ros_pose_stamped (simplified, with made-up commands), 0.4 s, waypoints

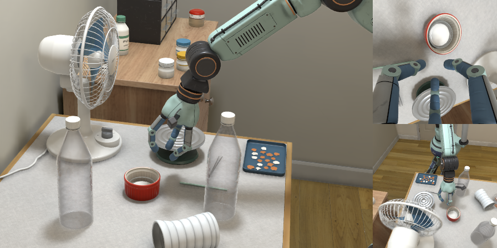R 457 482 842, 22 20 -95, 97 -8 21, 38, tips 0 -27 147, 23 14 147, -23 14 147. Camera -472 1468 1596, 59 -67 -45, -73 -68 5
pose: {position: {x: 0.4569, y: 0.4823, z: 0.8417}, orientation: {x: 0.718, y: 0.679, z: 0.153, w: 0.002}}
gripper: {position: 0.0383}
thumb: {thumb_x: 0.0000, thumb_y: -0.0274, thumb_z: 0.1466}
index: {index_x: 0.0233, index_y: 0.0135, index_z: 0.1468}
middle: {middle_x: -0.0233, middle_y: 0.0135, middle_z: 0.1468}

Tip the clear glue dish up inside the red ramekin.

pose: {position: {x: 0.4434, y: 0.5011, z: 0.8144}, orientation: {x: 0.756, y: 0.635, z: 0.156, w: -0.017}}
gripper: {position: 0.0387}
thumb: {thumb_x: 0.0000, thumb_y: -0.0271, thumb_z: 0.1459}
index: {index_x: 0.0237, index_y: 0.0136, index_z: 0.1469}
middle: {middle_x: -0.0237, middle_y: 0.0136, middle_z: 0.1469}
